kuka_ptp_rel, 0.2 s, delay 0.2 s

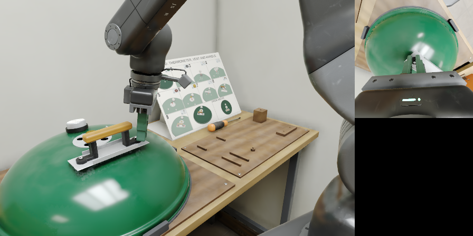R joints -32 31 98 6 43 -34, 467 196 153, 7 13 -99, -88 47 0, 10. Torso joints 439. Camera -78 360 410, 84 -40 -36, -44 -90 -2

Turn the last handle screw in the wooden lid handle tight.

GRIP(13.6)
